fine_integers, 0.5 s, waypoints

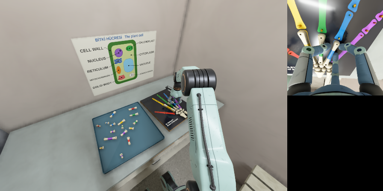R 452 -398 39, 0 -5 -100, -29 -95 5, 24, tips 0 -22 146, 16 10 146, -16 11 146. Base. Camera 53 165 646, 65 -41 -64, -53 -85 0
45247,-39776,3869,30546,-4572,57,2377,0,-2153,14609,1599,1019,14554,-1601,1053,14564,0,0,0

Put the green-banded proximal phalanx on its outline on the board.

45091,-40133,4272,30546,-4571,68,3464,0,-2599,14690,2186,1235,14620,-2200,1297,14639,0,4,0
